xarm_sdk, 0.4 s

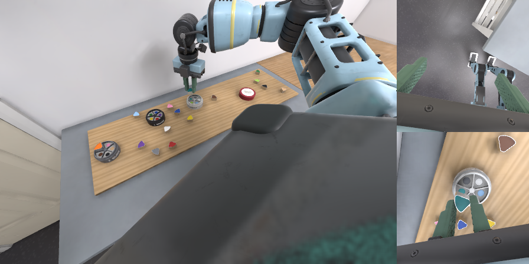R 545 -378 893, 0 0 -100, -94 -34 1, 23. L 360 318 998, -1 0 -100, 0 -100 0, 110. Base. Head -46 54. Camera 182 -52 1248, 41 -42 -81, -72 -70 0
right.set_servo_cartesian([545.4, -377.7, 892.9, 179.7, -0.2, -69.9])
right.set_gripper_position(178)
left.set_servo_cartesian([359.7, 318.0, 998.3, 179.9, 0.4, 0.0])
left.set_gripper_position(850)
base.move(0.0, 0.0, 0.0)
head.move(-45.8, 54.4)

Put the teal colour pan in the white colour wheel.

right.set_servo_cartesian([546.3, -376.9, 875.5, 179.7, -0.1, -70.0])
right.set_gripper_position(154)
base.move(-0.2, 0.0, 0.0)
